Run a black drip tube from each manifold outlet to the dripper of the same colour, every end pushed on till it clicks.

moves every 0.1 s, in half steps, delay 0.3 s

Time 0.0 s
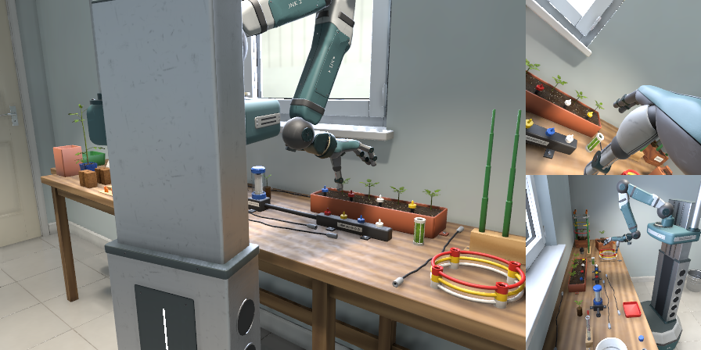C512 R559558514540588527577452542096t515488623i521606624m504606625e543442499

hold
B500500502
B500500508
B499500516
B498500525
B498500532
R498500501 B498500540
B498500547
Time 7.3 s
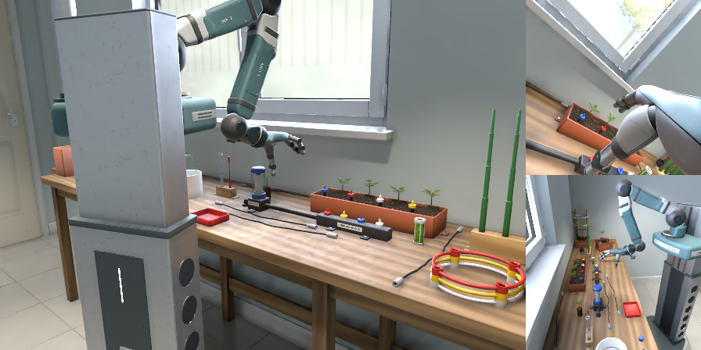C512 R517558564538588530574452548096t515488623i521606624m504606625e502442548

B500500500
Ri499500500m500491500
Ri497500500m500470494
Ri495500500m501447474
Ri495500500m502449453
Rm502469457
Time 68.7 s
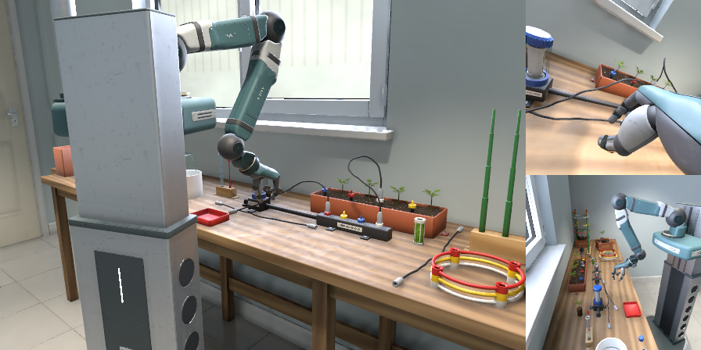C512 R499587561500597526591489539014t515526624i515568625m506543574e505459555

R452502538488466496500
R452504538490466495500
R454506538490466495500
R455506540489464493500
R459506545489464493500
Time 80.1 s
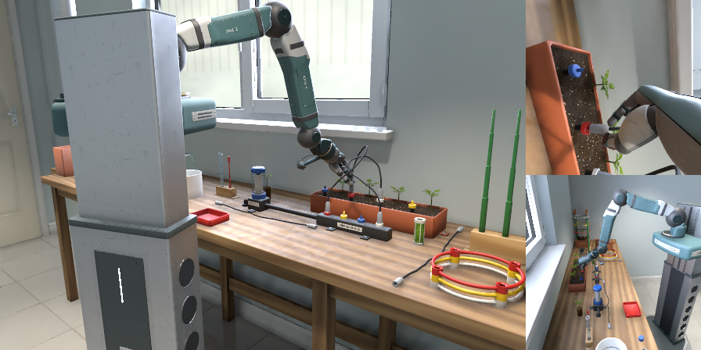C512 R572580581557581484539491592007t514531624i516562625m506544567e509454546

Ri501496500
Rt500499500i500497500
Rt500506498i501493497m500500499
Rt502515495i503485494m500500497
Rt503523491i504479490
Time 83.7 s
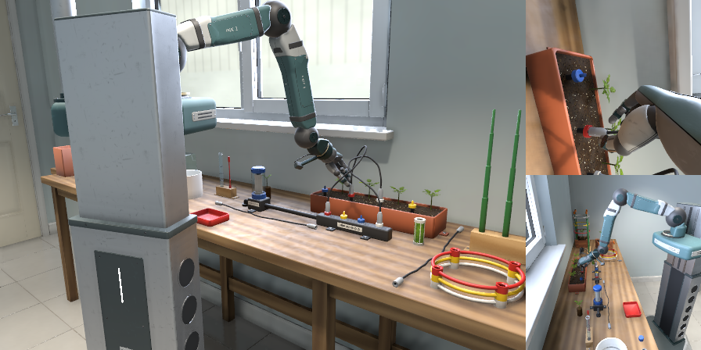C512 R568579582557581485537491592014t515527624i515567625m506544574e507453547

R425490474
R417502447
R414508433499500503500
R416508430499502503500
R417508430499502503500
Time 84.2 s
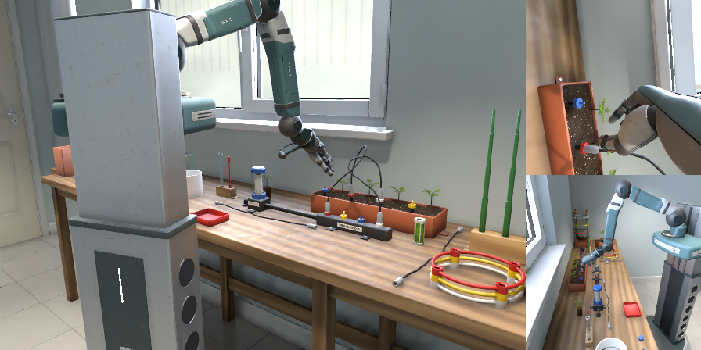C512 R553571585557581489531492595014t515527624i515567625m506544574e501443550

R419508429498504505500
R422508426498506507500
R428512424498508507500
R458534430497512510500
R495558444496516512500
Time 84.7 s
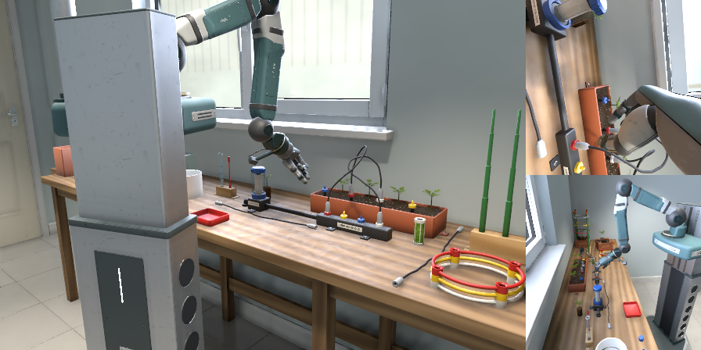C512 R530573566555582487532493594014t515527624i515567625m506544574e501441549

R538570476495514510500
R563568505498508505500
R560564514499506503500
R545560514
R526552508
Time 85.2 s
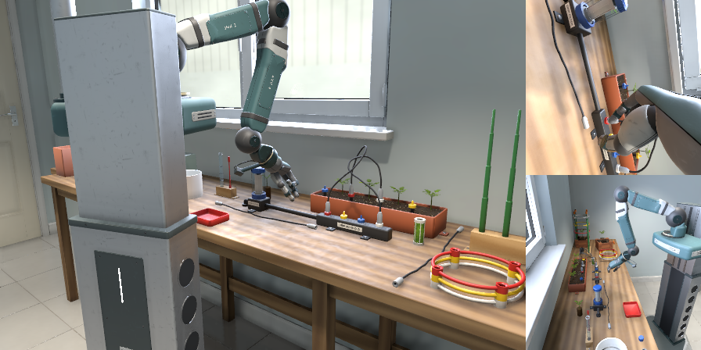C512 R523585551546586479543499590014t515527624i515567625m506544574e508452546

R510540505
R501522504
hold
hold
hold
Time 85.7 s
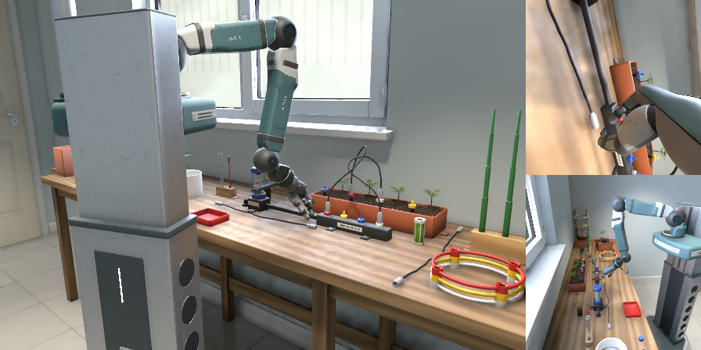C512 R533600554545587477545500589014t515527624i515567625m506544574e512465545

R503510509500498500500
R509520518500496500500
R509528520500496500500
R508530516t500505500i500496500
R503530509500498500500
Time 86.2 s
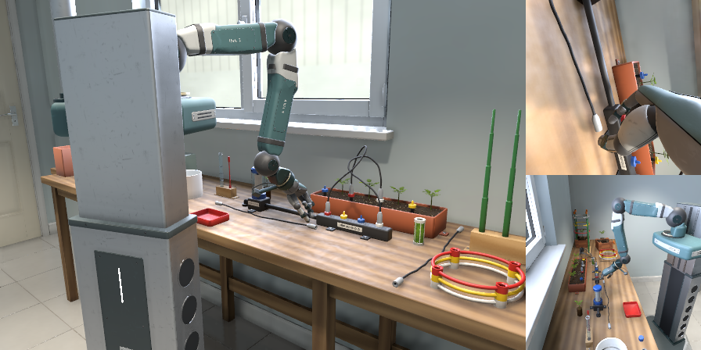C512 R534602555545587478544500590014t515527624i515567625m506544574e512466546

R499526504i500496500
R499516503t500504500i500496500
Rt500504500i500496500
Ri501496500
Rt501505500i501495500
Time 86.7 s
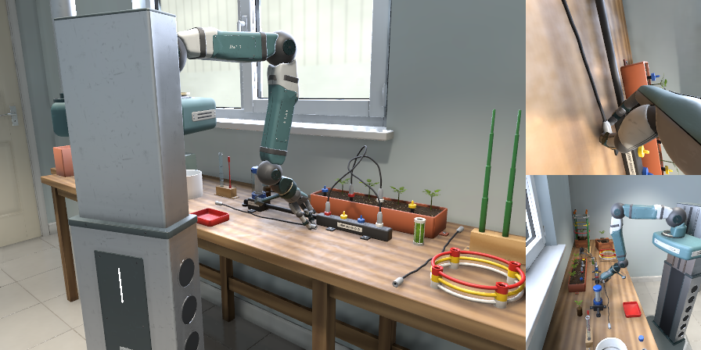C512 R535609558546586479543500591008t515531624i515563625m506544574e512474548

Rt501503500i501494500
R499504498499498498500t501501499i500498499m500500499
R497506497495492491500
R497506497492486484500
R495506498491482480500t500501500m500500499
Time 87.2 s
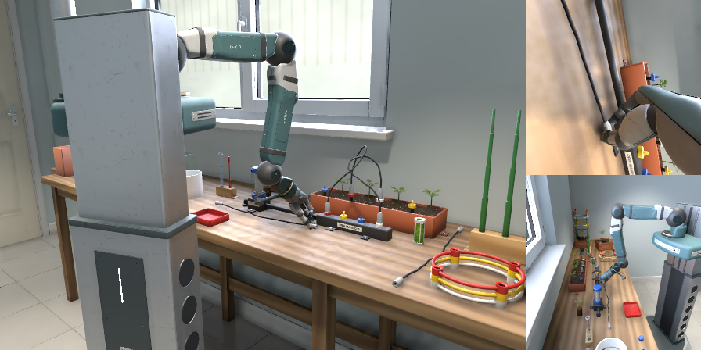C512 R535609559546586479542499591003t515534625i515561626m506544574e512474548

R495506498490482478500
R495506498491482476500
R495506498491484476500
R496506499493486475500
R496506499494488477500
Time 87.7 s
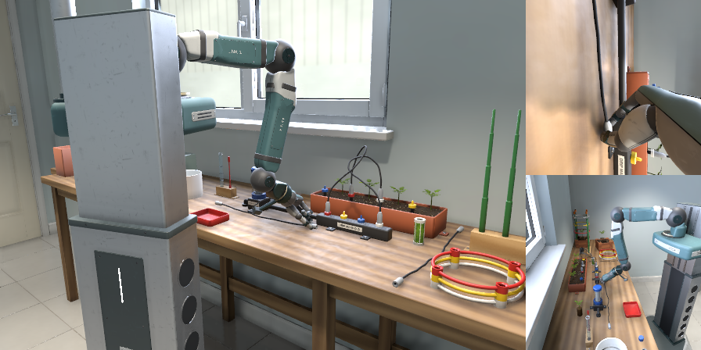C512 R535609558563576481529500596004t515534624i515561625m506544573e511479549

R497504499496492484500
hold
hold
Rt501503499i501497499
R500500500t501510497i501491497m500500498
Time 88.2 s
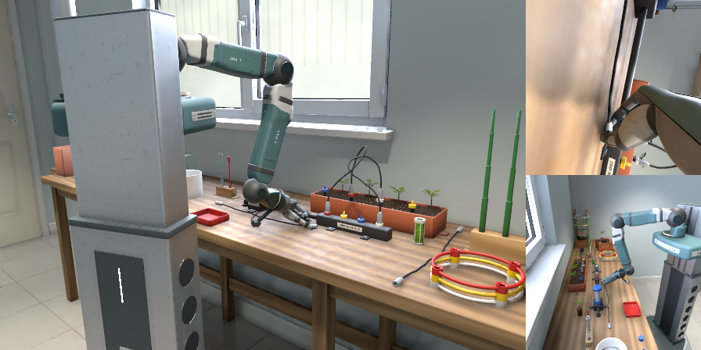C512 R535610558577562485519499598004t514534624i515561625m506544573e510488550

R500486500501500502500t502517494i503484494m500500497
R499470498503502503500t502518494i503482494m500500497
R497454492508506504500t502511496i502490497m500500497
R493446481510510505500t502509497i501493498m500500497
R488438466513516508500m500500497
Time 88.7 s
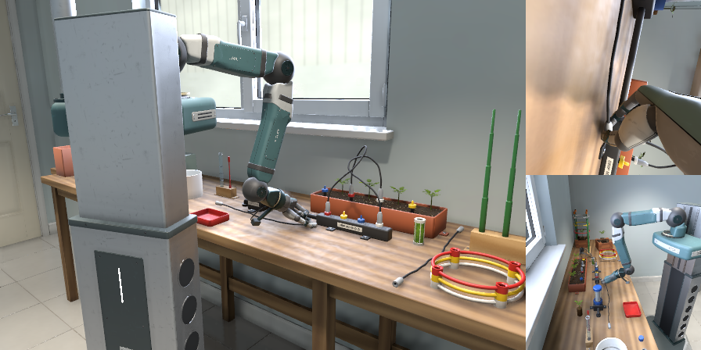C512 R535608558577562485520499598001t515535624i516559624m506544571e510487550

R486436454516522509500t501511497i501490497m500500497
R487436447519524510500t502514496i502488496m500500497
R491438444520528510500t502516495i502485495m500500497
R497442444522530509500t503518494i503484494m500500497
R502446446522530509500t503520492i503481492
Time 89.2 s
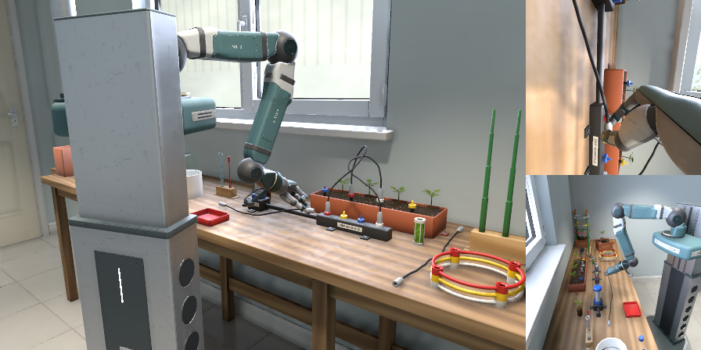C512 R531592550570570483534489594002t515535624i516559625m506544567e513474546

R505452449522530507500t503521492m500501498
R510458450522528507500
R513462453520528508500t503517494i502484494
R515464454522528507500t502511496i501490497
R519466453523530505500t502509497i501493498
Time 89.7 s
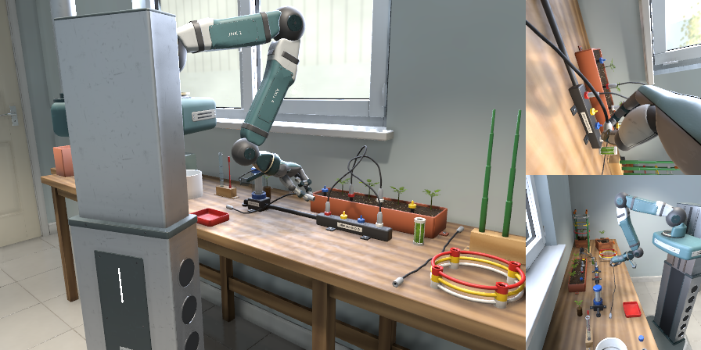C512 R530579538559578481556476579001t515536624i516559625m506545563e516460535

R522470454523530505500
R522472456523528505500
R522476460523528505500
R523480464525526504500
R525484470525526504500
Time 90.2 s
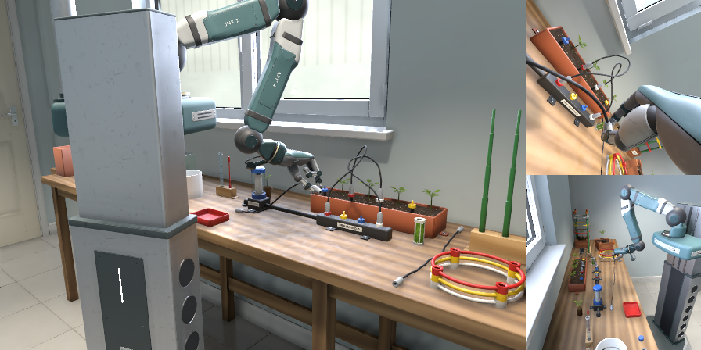C512 R535569524548586484578466552002t514535624i516560625m506545562e517449522

R527488473527526503500
R526490478528524501500
R527496486528522501500
R529502492530522502500
R527510499530520502500
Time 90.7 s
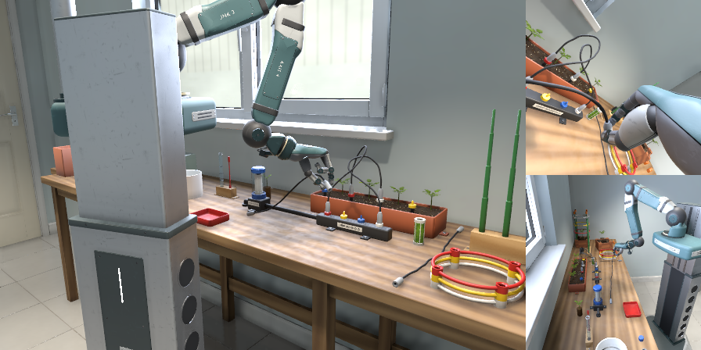C512 R541565517542590495589460522002t514535624i516560625m506545562e515442512

R528516507532518501500
R531520515532516501500
R530524519532516501500
R532526525535514502500
R534526530535514502500
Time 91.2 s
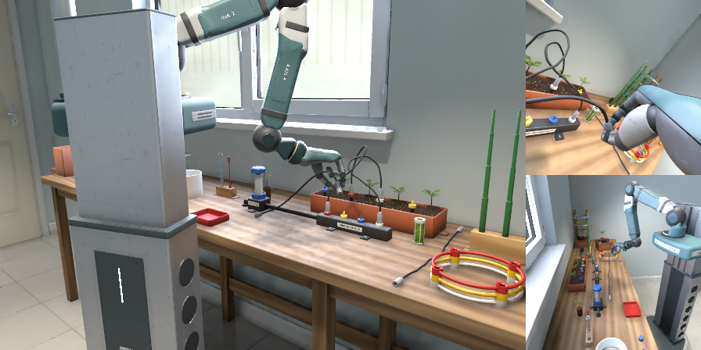C512 R549567517542590514591459493002t514535624i516560625m506545562e516444509

R536528534535512502500
R537530538533512503500
R538528542536510504500t503510497i501491497
R540528545536510504500
R541530549534510505500t503512496i502489496
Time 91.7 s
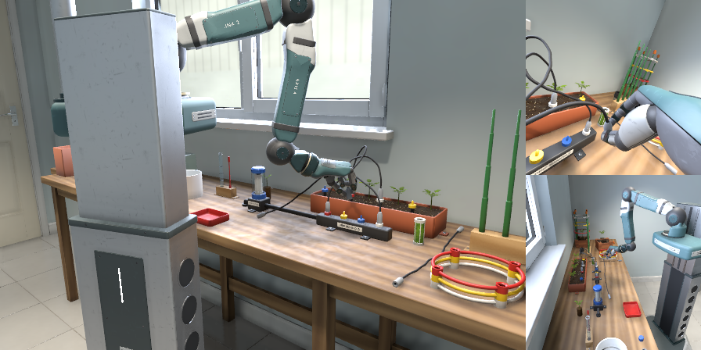C512 R558574526543583537589467469002t514535624i516560625m506545562e519453513

R541530549532508506500t503515495i502487495
R532534542527508505500t503517494i502485495
R521538529520506503500t504519493i503483494
R510536516513504502500t504521492i503481493
R504528505
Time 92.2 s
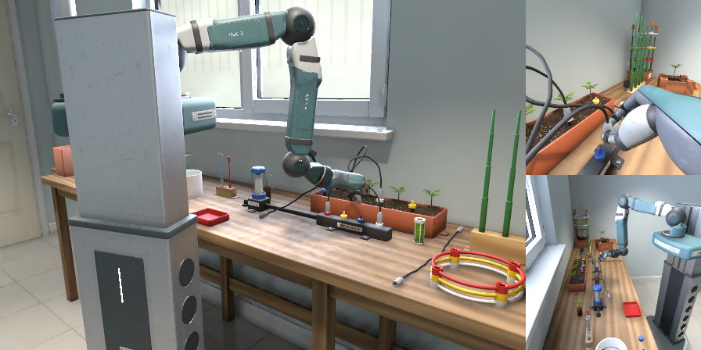C512 R569582539543570557587484454002t515535624i516559625m506545562e521463520

R502516499502502499500t503515495i502488496
R499506498t502509497i501493498
hold
hold
hold
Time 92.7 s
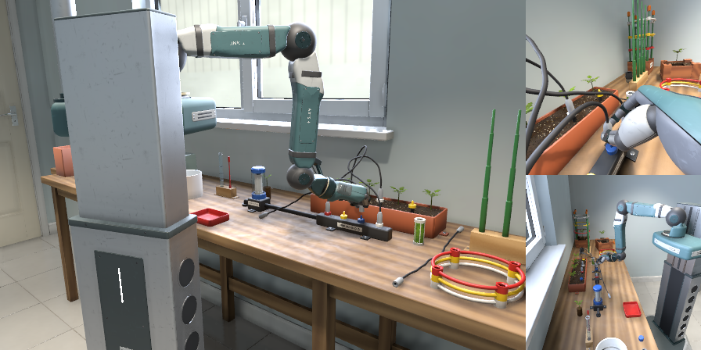C512 R571589543544565562586489450002t515535624i516559625m506545562e522472522

hold
hold
hold
hold
hold
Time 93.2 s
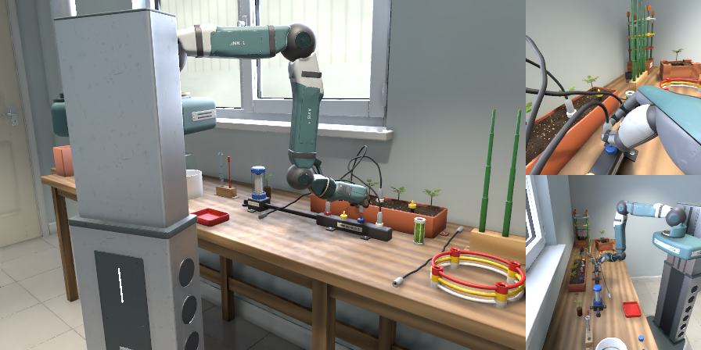C512 R571589543544565562586489450002t515535624i516559625m506545562e522472522

hold
hold
R500504500491496503500
R500508500482492504500
R500510500486492503500
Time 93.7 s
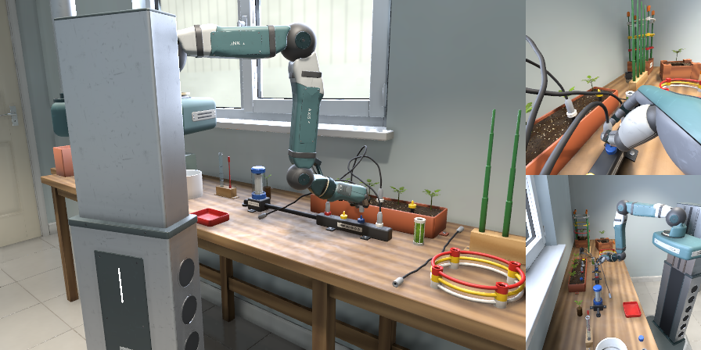C512 R571589543544565562586489450002t515535624i516559625m506545562e522472522

R500512500492496503500
R500514500
R500514500
R500514500
R500514500t502510497i502491497
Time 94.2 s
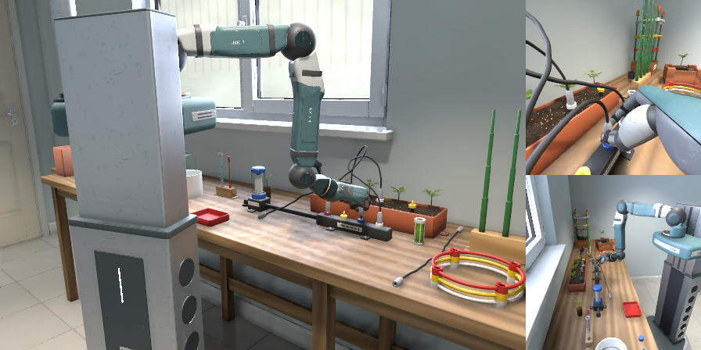C512 R571592542539572557589487455002t515535624i516559625m506545562e522472522

R500512500t501512496i502489496
Rt499514496i502486495
Rt499516495i502484494
Rt499517494i503482493
Rt499519492i504480491
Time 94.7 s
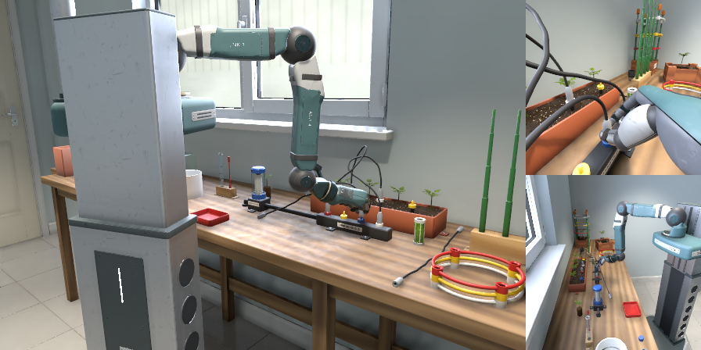C512 R571594542540572557588487455001t518536624i516559625m506545562e522474522

hold
Rt498519492
R500508500i501481492
R500510500
hold
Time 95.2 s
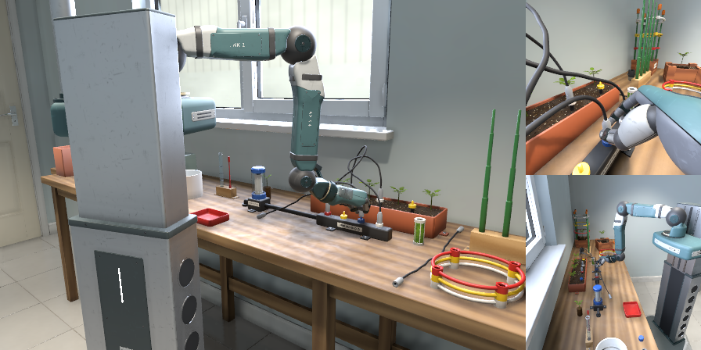C512 R571594542540572557588487455001t518536624i518559625m506545562e522474522

hold
hold
hold
R500504500t498517493i503483493
R500500500t499508498i501492498
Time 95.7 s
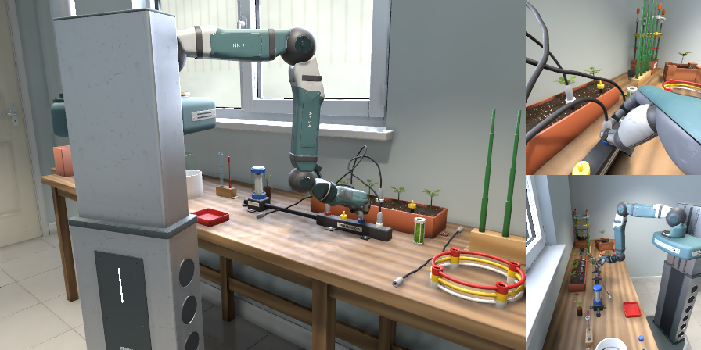C512 R571595542540572557588487455001t518536624i516559625m506545562e522475522

R501494502501500502500t500499500i500501500
R503490501504502505500t501498500i500502500
R503480501507504508500t501499500
R503474501508506510500
R500482500
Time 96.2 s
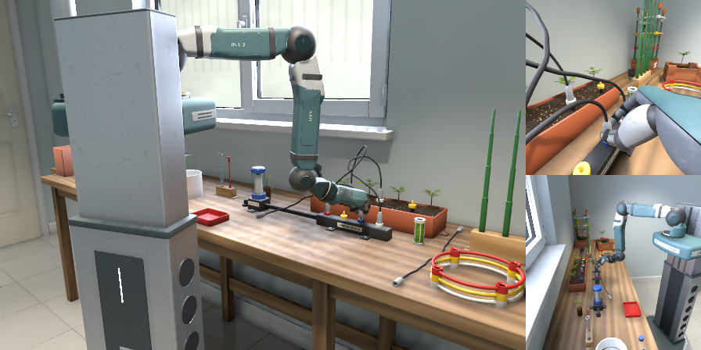C512 R571594543539572557589488455004t517534624i516560625m506545562e522474522

R500494500t500499500m500500501
Rt499498500i500501500m500499505
Rt498497500i499502500m500498505
Rm500499508
Rm500500504
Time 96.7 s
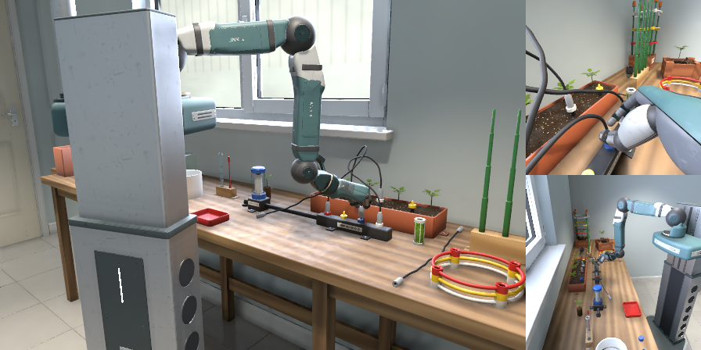C512 R571590543537572559588494452005t518533624i516561625m506545563e521468522

Rt499504501i500497501m500500506
R503500501t499504500
R505500502t499504500i500496500
Rt500501500i501494500
Ri501494500
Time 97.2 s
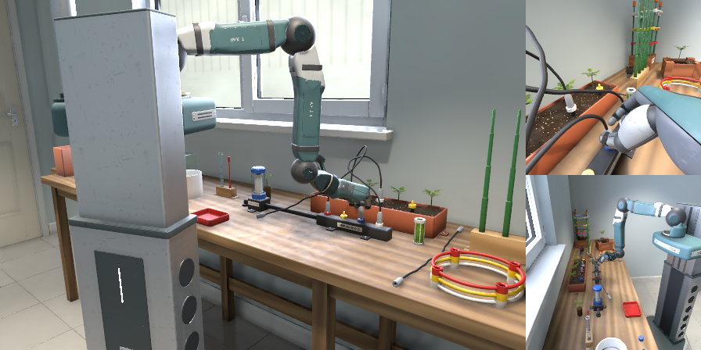C512 R571590543537572559588494452006t515532625i515562626m507543572e521468522

R500502500i501494500
Ri501494500
Rt500508497i501493497
Rt501517494i502486494m500500497
R500502500t502525490i504479489
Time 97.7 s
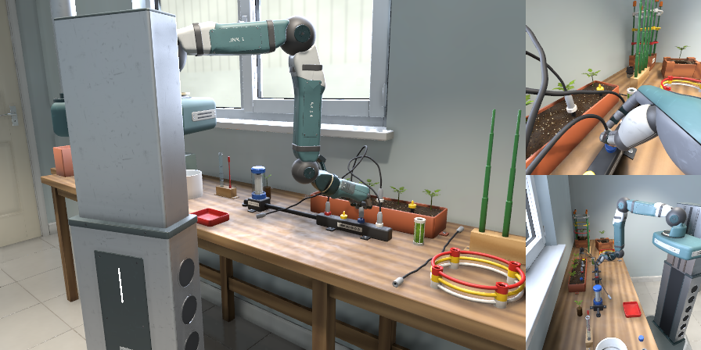C512 R572590543537571559588494452001t515533625i516556626m507543574e521468522

Rt502525490i504477489m500500497
Rt502525490m500500497
R499500498t503526489i505476488m500500497
R500498494500502500500m500500497
R499500492m500500497
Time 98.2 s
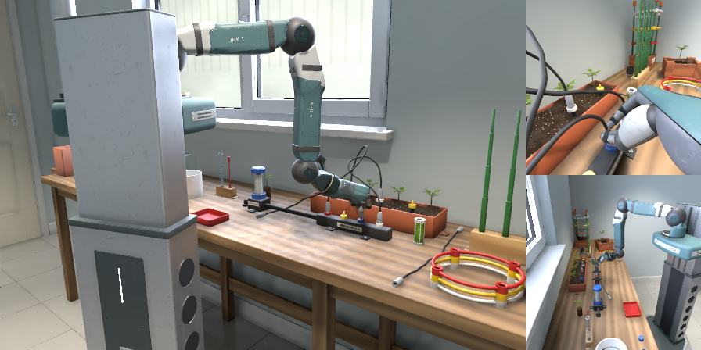C512 R572590543537571559588494452000t516535624i517553625m507544571e521468522

R499506496m500500497
R499512498
R499520498m500500497
R499524498
R500526500
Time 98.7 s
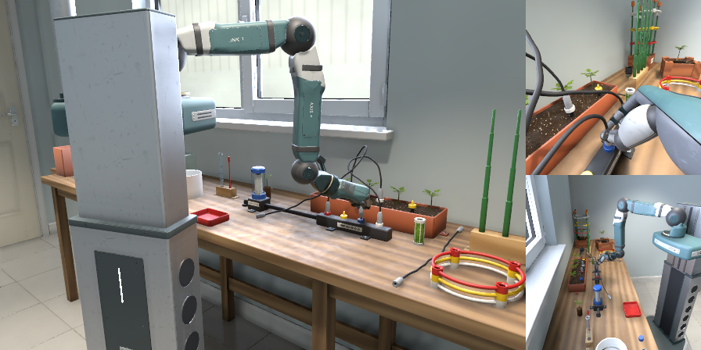C512 R572590542538571559587494451000t516536624i516554625m507544566e521468522

R498528501m500501499
R496526499
hold
hold
R499512503
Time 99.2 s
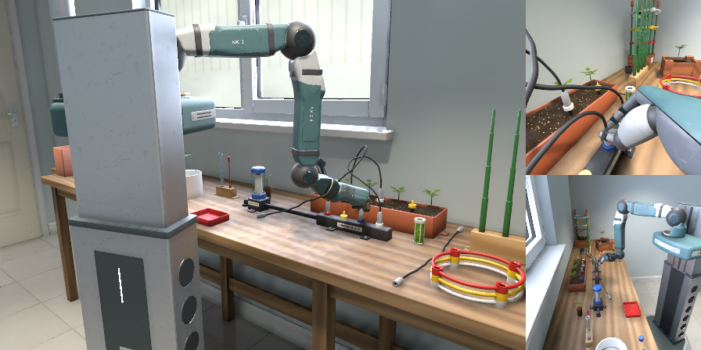C512 R572592542539571559587494451000t519536624i516554625m507544563e522471522

R499506503t499525490i505476488
R499502503t498517493i503484492m500500502
R499500503t497503498i500500498m500500504
R499500503t497492500i499512500m500498508
Rt497490501i499513501m499499508
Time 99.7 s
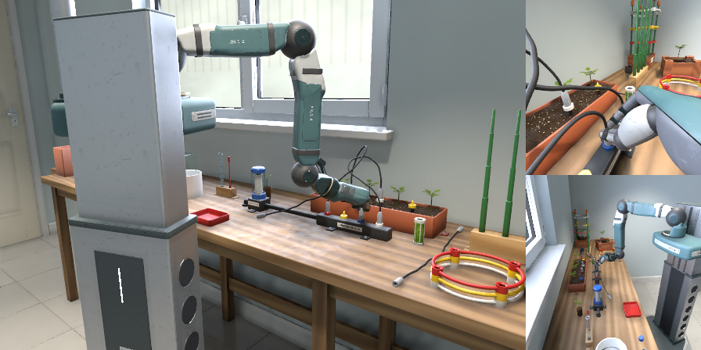C512 R572592542538571559587494451000t519536624i516554625m507545563e522471522

Rt497490501i499513501
Rt499495500i500505500m500500502
Rt500499500i500501500m500500502
hold
Rt500506500i499496500
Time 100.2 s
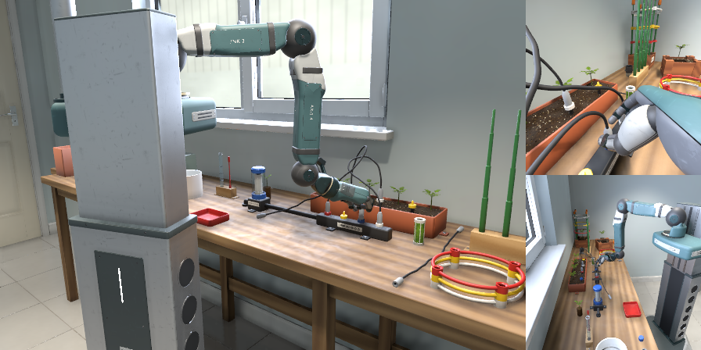C512 R572592542537571559587495451015t515526624i515568626m506544573e522470522

R501498502t500505500i500495500
R501498504500500500500t500505500i500495500
R499498503t500504500i500495500
Ri500494500
Rt500504500i501494500
Rt500504500i501494500
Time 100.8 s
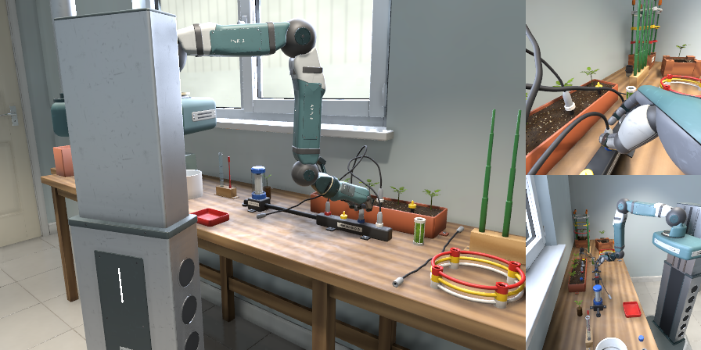C512 R572592543537571559587495452009t515530624i515565626m506543574e522470522

Rt500504500i501494500
R501502502t500502500i500499499
Rt500507498i501491497m500500499
Rt502516494i503483493m500500497
Rt503524490i505475489
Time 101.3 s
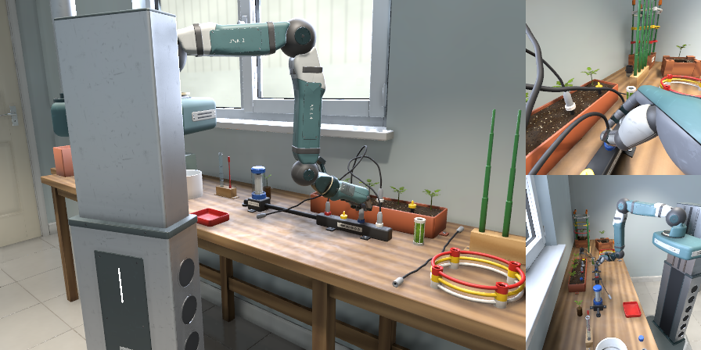C512 R572591543537571559587495452000t515535625i516557626m506543574e522470522

Rt503525489i505474487m500500497
Rm500500497
R499504496i505475488m500500497
R498506494m500500497
R498508494
